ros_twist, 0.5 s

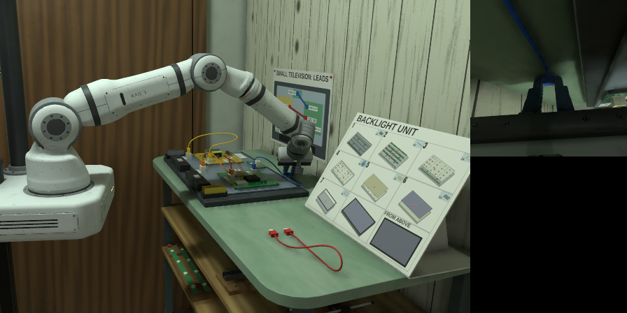R 747 339 16, 3 68 -73, -100 5 0, 17. Base. Camera 330 -1092 426, 15 96 -24, 99 -15 2

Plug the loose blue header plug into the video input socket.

twist: {linear: {x: -0.020, y: 0.007, z: 0.096}, angular: {x: -0.18, y: -0.74, z: 0.32}}
gripper: {position: 0.000}
cmd_vel: {linear: {x: 0.000, y: 0.000}, angular: {z: 0.000}}
